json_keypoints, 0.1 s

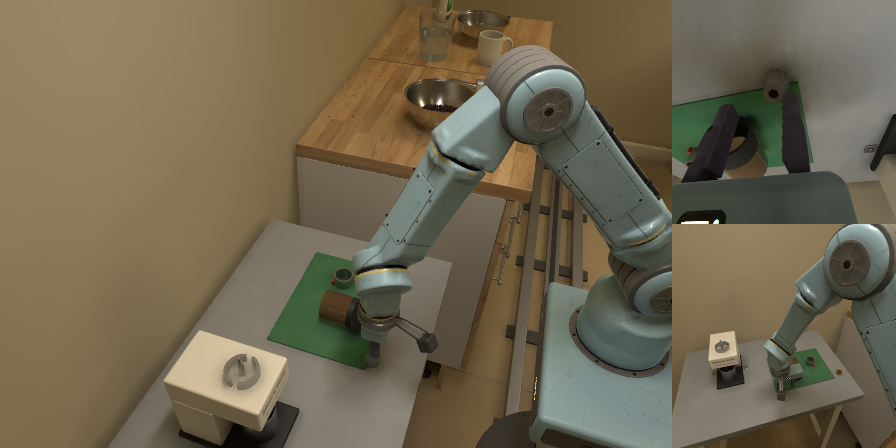R 465 184 57, 0 0 -100, 0 100 0, 42. Base. Camera 340 717 813, 27 -71 -65, -94 -35 0
{"arm": {"points": [465.4, 184.3, 177.3, 465.3, 153.4, 57.3, 465.4, 215.4, 57.3]}, "base": [0.0, 0.0, 0.000]}

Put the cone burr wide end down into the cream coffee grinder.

{"arm": {"points": [460.1, 184.8, 173.2, 465.7, 153.7, 53.3, 465.8, 215.7, 53.3]}, "base": [0.0, -0.1, 0.000]}
